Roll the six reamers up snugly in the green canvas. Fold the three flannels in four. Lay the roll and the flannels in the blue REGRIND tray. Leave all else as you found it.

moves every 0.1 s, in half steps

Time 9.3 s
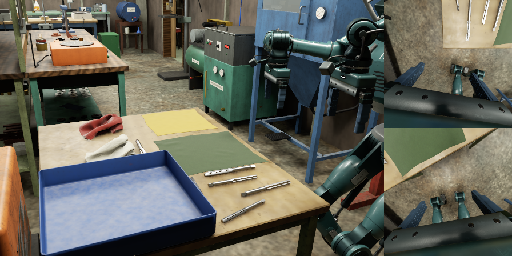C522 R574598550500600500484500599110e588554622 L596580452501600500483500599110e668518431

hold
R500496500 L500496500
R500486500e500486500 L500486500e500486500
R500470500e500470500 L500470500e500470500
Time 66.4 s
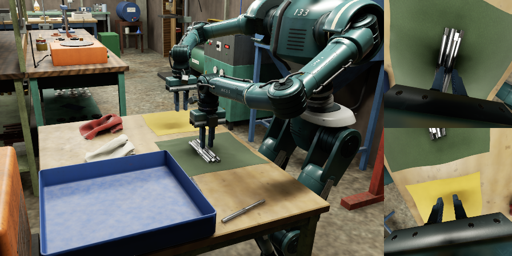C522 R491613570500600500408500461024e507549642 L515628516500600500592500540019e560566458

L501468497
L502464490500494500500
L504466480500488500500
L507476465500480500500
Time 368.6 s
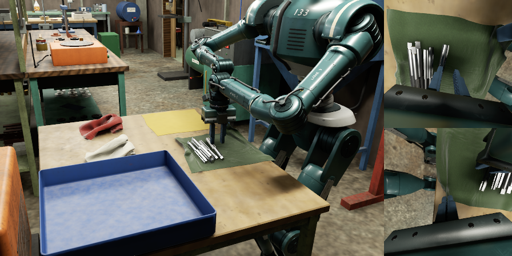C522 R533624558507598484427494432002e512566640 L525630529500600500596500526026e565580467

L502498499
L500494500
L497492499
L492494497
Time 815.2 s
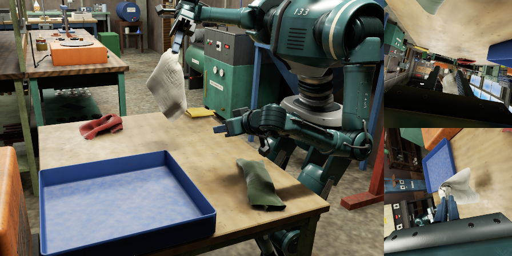C522 R486551529479574436468557576005e502528637 L524601493451542576416501445040e617605476

R561464496479498488500
R553470498482498491500
R539480498487498493500
R528486497490500494500
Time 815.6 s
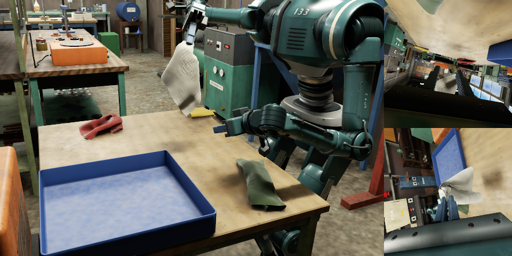C522 R498544529486566426472569567005e504528641 L524601493451542576416501445040e617605476

R515492499
R506496499
R502498499
hold
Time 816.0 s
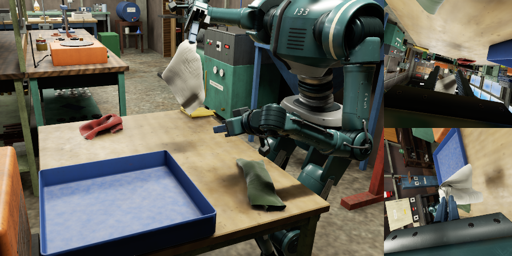C522 R500543529486565425473570566005e504528642 L524601493451542576416501445040e617605476

hold
hold
hold
hold
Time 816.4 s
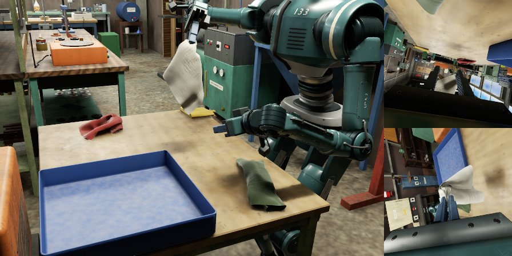C522 R500543529486565425473570566005e504528642 L524601493451542576416501445040e617605476

hold
hold
hold
hold
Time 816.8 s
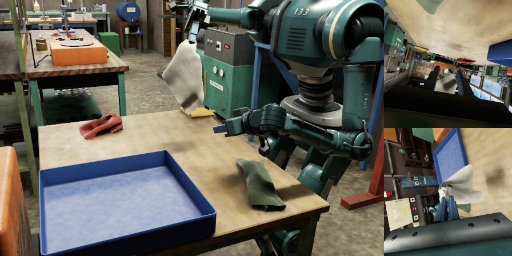C522 R500543529486565425473570566005e504528642 L524601493451542576416501445040e617605476

hold
hold
hold
hold
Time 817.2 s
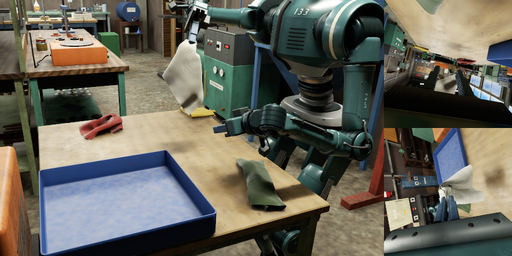C522 R500543529486565425473570566005e504528642 L524601493451542576416501445040e617605476

hold
hold
hold
hold
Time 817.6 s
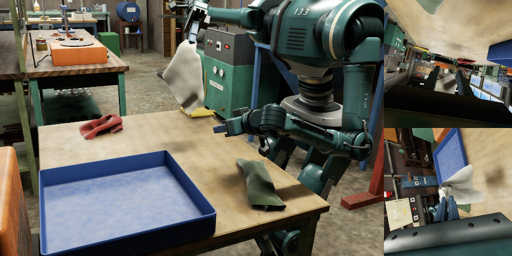C522 R500543529486565425473570566005e504528642 L524601493451542576416501445040e617605476

hold
hold
L498498501501500502496
L496498502504500504500
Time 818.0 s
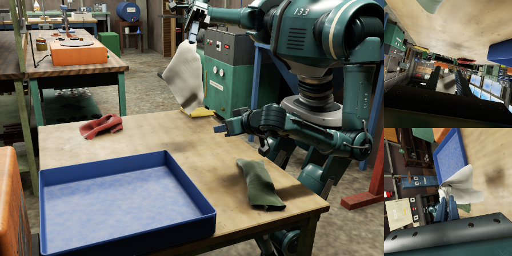C522 R500543529486565425473570566005e504528642 L524601493450542576416500445036e616605476

L494496505511500508500
L490492507519502511500
L488490508522502513500
L487488509523502515500
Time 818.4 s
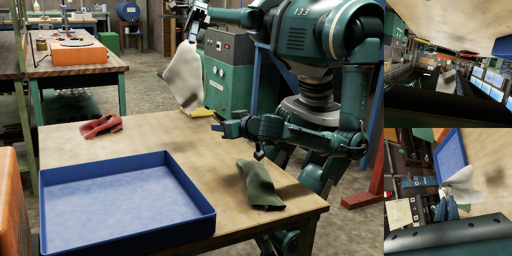C522 R500543529486565425473570566005e504528642 L522599494448529581416500446036e616606480

L487488511524502517500
L486488512524502517500
L487490511523502515500
L489490510520502512500
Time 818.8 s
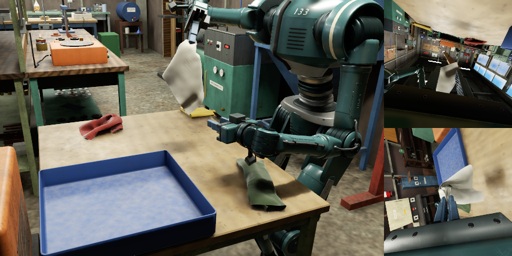C522 R500543529486565425473570566005e504528642 L519596497448506585415500448036e613607485

L492494506513502509500
L495496503509502504500
hold
hold
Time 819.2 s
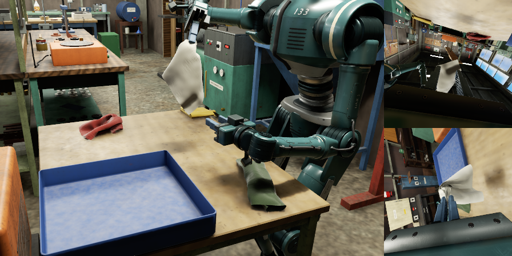C522 R500543529486565425473570566005e504528642 L518596497448499586414500448036e611607487

hold
R500500500499498498500
hold
R498500501498496501500
R498500501498492501500e504496504
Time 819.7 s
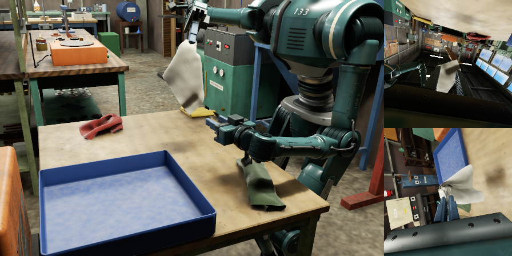C522 R500543529488565425472571565005e504529642 L518596497448500586414500448036e611607487

R498500501500488500500
R497498499500484500500 L500500500
R497498499500480500500
R497500499500476500500
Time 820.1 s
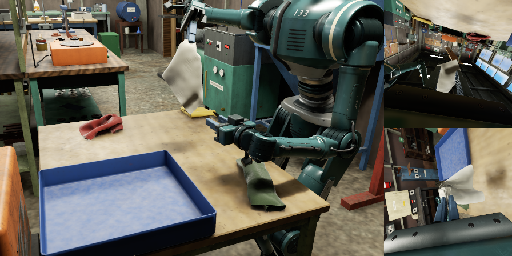C522 R499543529496565424465570561005e505529642 L518595497448500586414500448036e611608487

R497502499500474500500
R497500499500474500500
R496500500500474500500
R496500500500474500500
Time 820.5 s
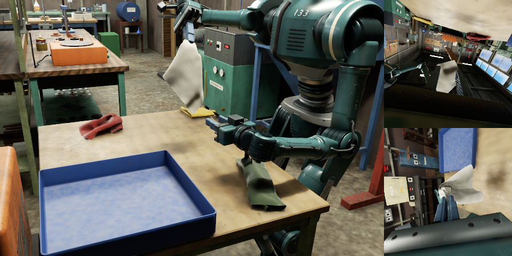C522 R498543529509565424455570555005e503531640 L518596497448500586414500448036e611608487

R496500500499474498500
R497500499500474500500
R497500499500474500500
R496500500500474500500
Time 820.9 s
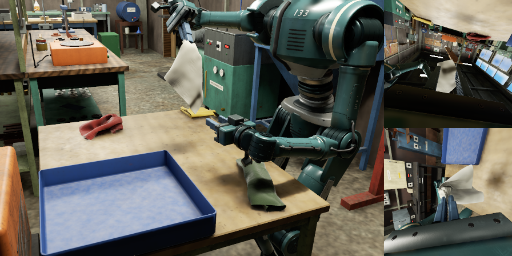C522 R497543529525565428444570544005e501534636 L518596497448500586414500448036e611608487

R496500500500474500500
R496502500500474500500
R496500497500474500500
R496500497500476500500e490496476
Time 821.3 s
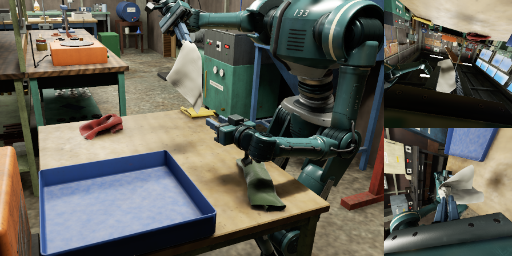C522 R496543529539565434437570532005e499535630 L518596497448500586414500448036e611608487

R497500499500478500500 Le500498504
R498500501498482501500
R498500501498486501500
R498502501500490500500
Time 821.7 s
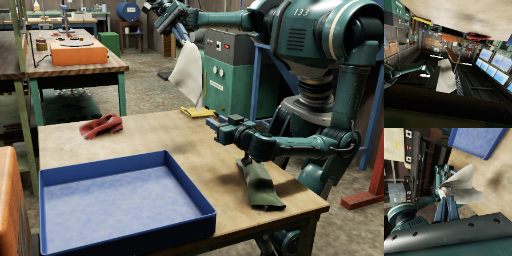C522 R496543529547564439433570522005e498534626 L518596497448500586414500448036e611608487

R497500499
R499500498500498500500
hold
R500500500
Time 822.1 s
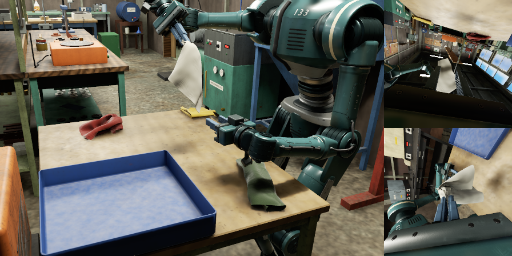C522 R496543528549564441432570521005e497534625 L518596497448500586414500448036e611608487

hold
hold
hold
hold
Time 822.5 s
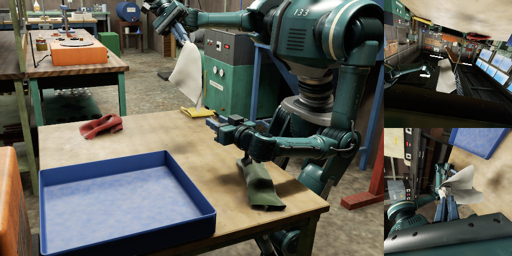C522 R496543528549564441432570521005e497534625 L518596497448500586414500448036e611608487

hold
hold
hold
hold
hold
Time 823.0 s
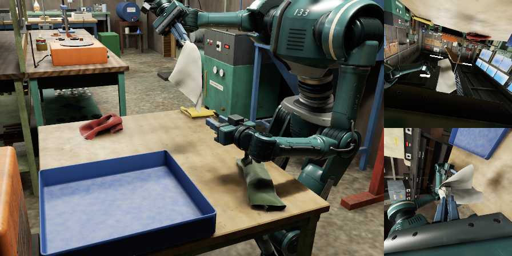C522 R496543528549564441432570521005e497534625 L518596497448500586414500448036e611608487

hold
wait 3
L498500501500502500508
L496500504501504497500
L489498510503512492500
